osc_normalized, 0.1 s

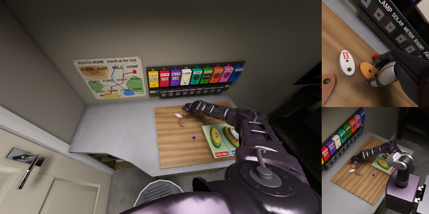R 541 -357 26, -1 0 -100, 99 -17 -1, 32, tips 12 18 107, 21 63 106, 2 63 105, -11 71 102, -23 73 92. Base. Head -17 50. Camera 124 -25 682, 62 -19 -77, -29 -96 0

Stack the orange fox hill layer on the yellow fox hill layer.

[0.000, 0.000, 0.000, 0.000, 0.000, 0.000, 0.56, 0.000, 0.000, 0.000, 0.000, 0.000, 0.000, 0.000, 0.000, 0.000, 0.000, 0.000, 0.000, 0.000, 0.000, 0.000, 0.000, 0.000, 0.000, 0.000, 0.000]
